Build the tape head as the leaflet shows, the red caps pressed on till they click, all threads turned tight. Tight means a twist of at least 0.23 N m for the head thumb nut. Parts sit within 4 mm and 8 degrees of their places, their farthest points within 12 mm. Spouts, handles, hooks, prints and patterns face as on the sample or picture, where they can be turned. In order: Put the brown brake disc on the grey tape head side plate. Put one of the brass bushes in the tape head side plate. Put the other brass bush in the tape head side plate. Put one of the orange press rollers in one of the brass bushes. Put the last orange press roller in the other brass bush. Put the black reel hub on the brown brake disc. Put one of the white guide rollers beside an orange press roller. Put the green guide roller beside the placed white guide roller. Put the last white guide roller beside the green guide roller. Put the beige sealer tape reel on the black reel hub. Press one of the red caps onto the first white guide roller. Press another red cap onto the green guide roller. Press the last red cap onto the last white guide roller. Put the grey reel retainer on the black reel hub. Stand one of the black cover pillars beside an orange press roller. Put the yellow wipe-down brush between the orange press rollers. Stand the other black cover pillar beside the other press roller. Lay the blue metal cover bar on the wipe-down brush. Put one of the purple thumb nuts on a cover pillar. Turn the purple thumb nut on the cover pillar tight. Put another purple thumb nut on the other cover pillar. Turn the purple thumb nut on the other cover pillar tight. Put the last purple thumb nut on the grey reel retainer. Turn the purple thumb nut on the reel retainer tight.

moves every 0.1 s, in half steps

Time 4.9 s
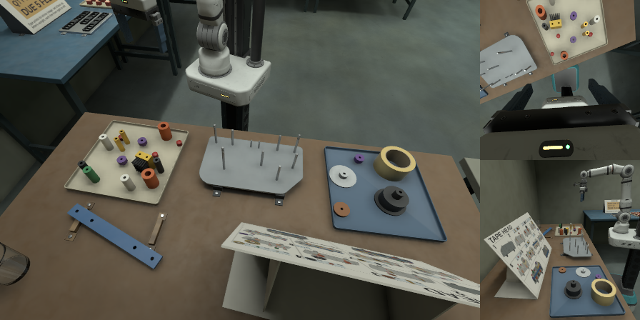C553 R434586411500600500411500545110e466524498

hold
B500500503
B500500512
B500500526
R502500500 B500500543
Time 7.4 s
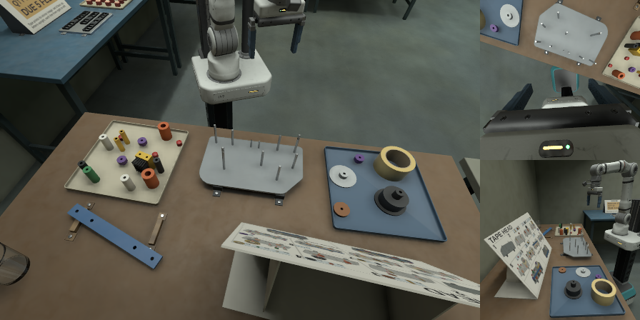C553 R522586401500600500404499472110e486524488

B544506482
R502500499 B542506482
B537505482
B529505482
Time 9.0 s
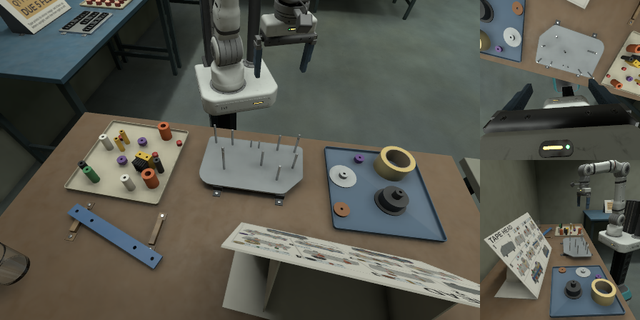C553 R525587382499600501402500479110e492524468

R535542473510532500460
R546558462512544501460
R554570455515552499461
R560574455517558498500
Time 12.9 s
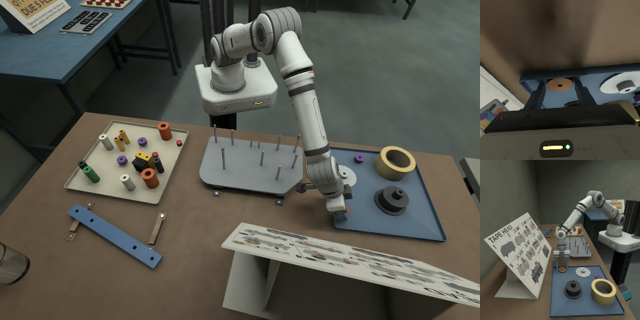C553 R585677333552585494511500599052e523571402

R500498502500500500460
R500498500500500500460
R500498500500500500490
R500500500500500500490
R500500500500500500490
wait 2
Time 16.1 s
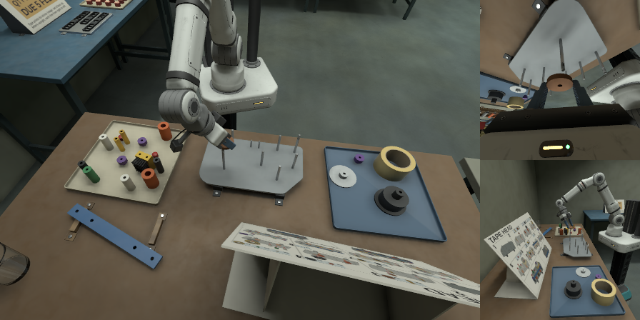C553 R490636368539585535433500574049e479539426

R482520508500494502500
R495514503
hold
hold
hold
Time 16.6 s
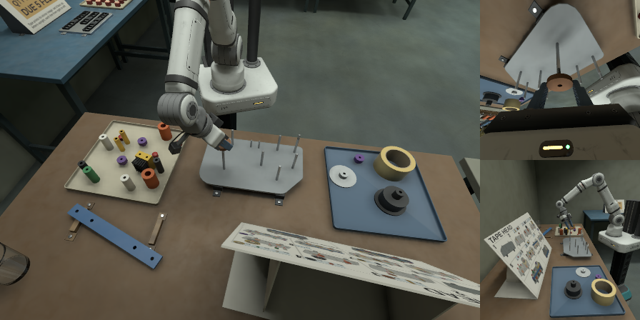C553 R488638369537586536431500573049e478539426

R499508498
R499514498
R499518498
R498518500
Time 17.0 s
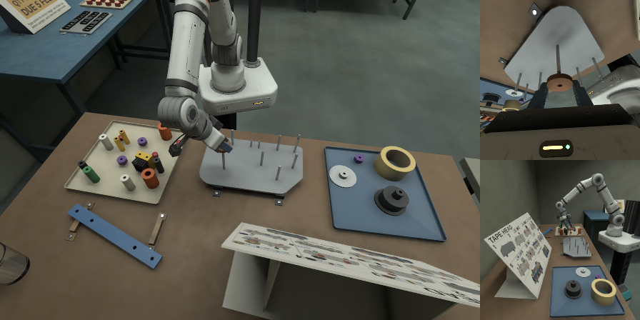C553 R488641369537586536431500573049e478540424

R500526500
R500538500
R500552500
R500558500
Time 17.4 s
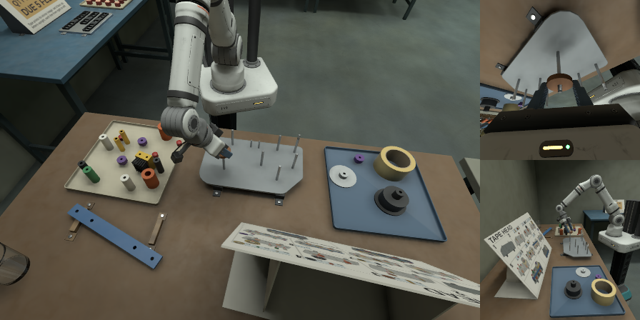C553 R488648368537585536431500573049e477543420

R500558502
R500554500
R500550500
R500544500
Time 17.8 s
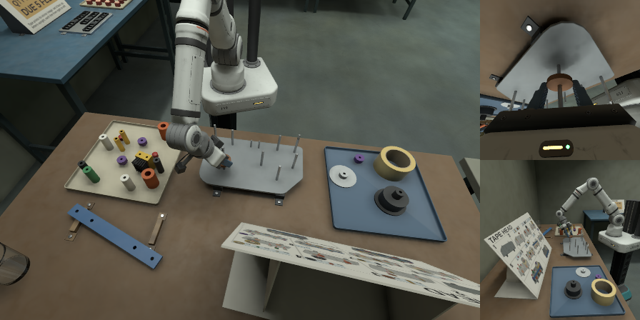C553 R488660368538585536431500573049e476548415

R500540502
R500536502
R500530500
R500522500
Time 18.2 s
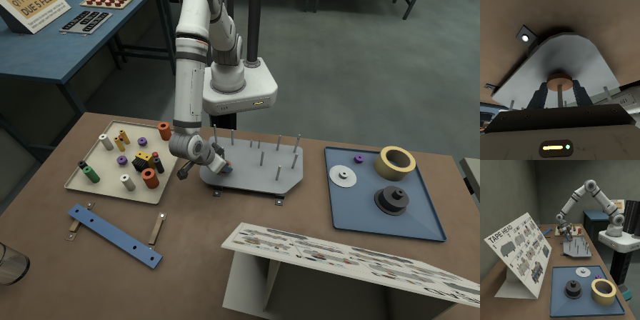C553 R488668368538585536431500573049e475551411

R500512502
hold
hold
R500500502500500500510
hold
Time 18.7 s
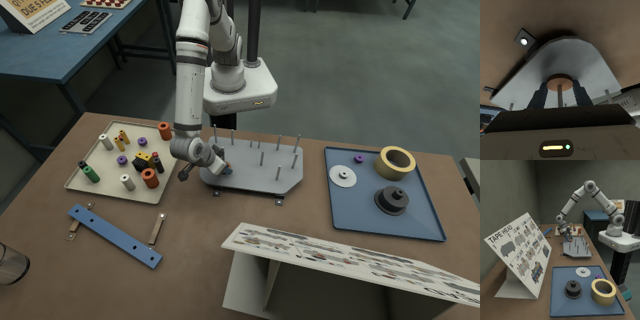C553 R488670368538586536431500573049e475552410

hold
hold
hold
hold
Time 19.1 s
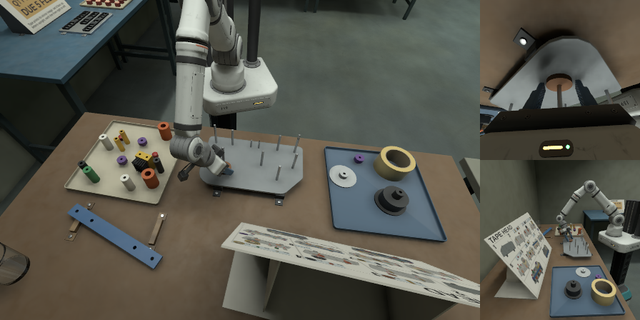C553 R488670369538585536431500573059e475552410

R499482498
R495466497
R474452490497500503500
R448448484494500507476
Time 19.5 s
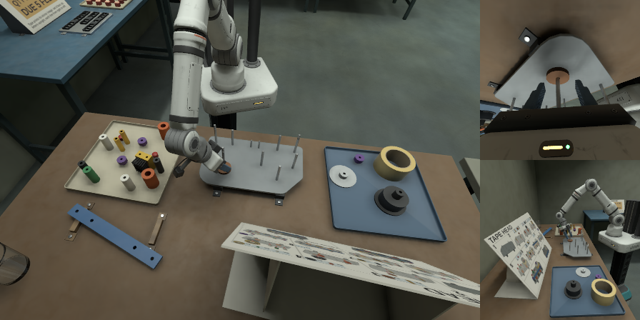C553 R484662367536587535431500573059e475550413

R419456485492500508500
R400470497489500510500
R391480509489500512500
R391488519489500512500
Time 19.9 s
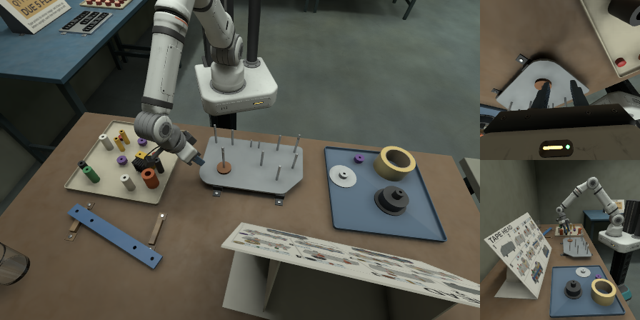C553 R463656367530591528432500573035e468546419

R393492528489500512500
R395494535489500512500
R396492539489500514500
R397492544490500514500
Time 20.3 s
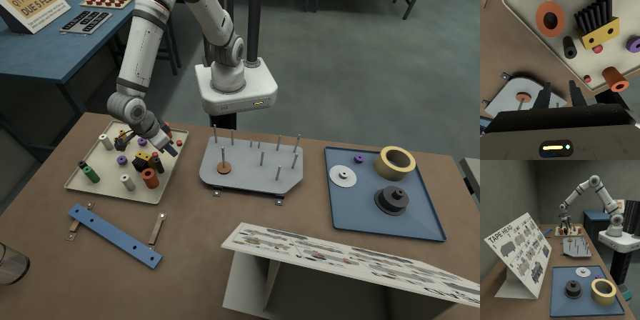C553 R444655374523595521432501573035e461542427

R399492546490500514500
R400492548489500512500
R400492550489500512500
R402492551489500514500
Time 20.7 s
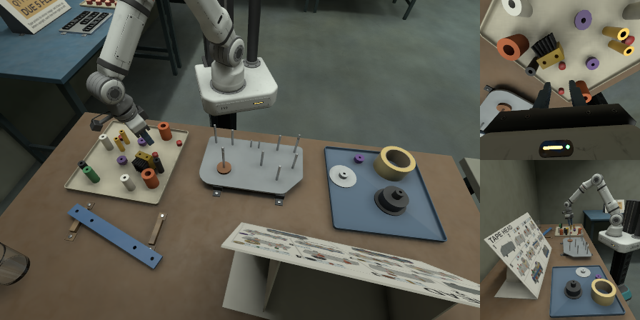C553 R420653385513598512432500573035e455539436

R404492551489500514500
R403492553489500514500
R407500554491500512500
R416506552491500512500
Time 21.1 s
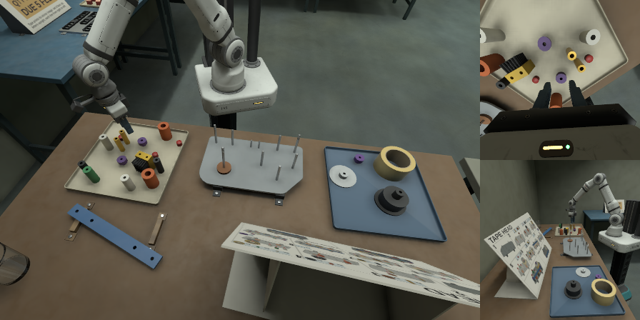C553 R400653397504600504432500573035e450537444

R431516541493500511500
R449522531494500507500
R469524517
R486522507500500502500
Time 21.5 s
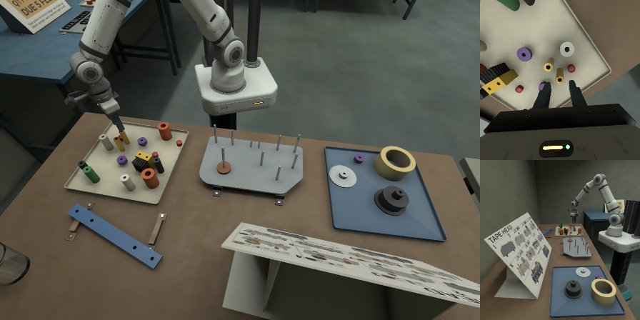C553 R390657403501600500432500573035e445538447

R496512501
R500504500500500502500
hold
hold
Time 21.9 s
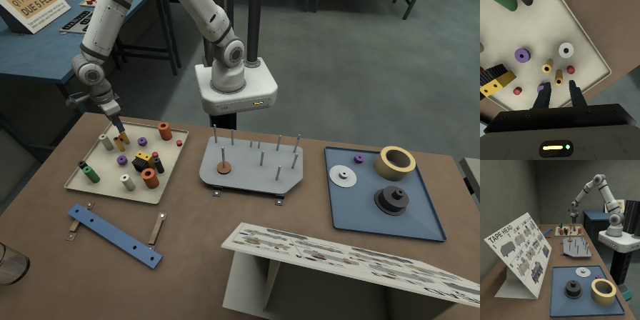C553 R390658403500600500432500573035e444539446

R502512499
R502524499
R502536499
R500538498
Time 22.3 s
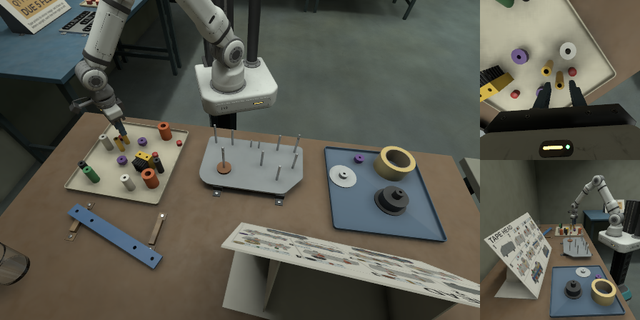C553 R391664402500600500432500573035e442540445

R500532500
R500522500
hold
R500502500
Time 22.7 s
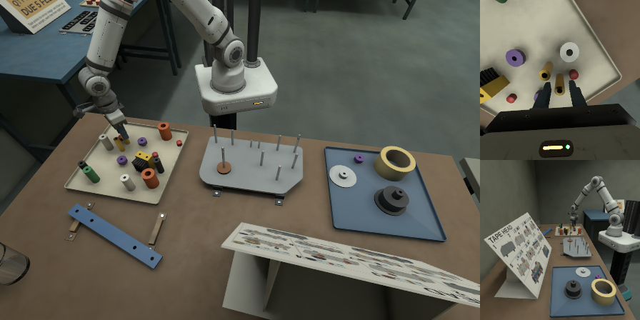C553 R391668402500600500432500573035e440543443

R500500500500500500465
hold
hold
hold
hold
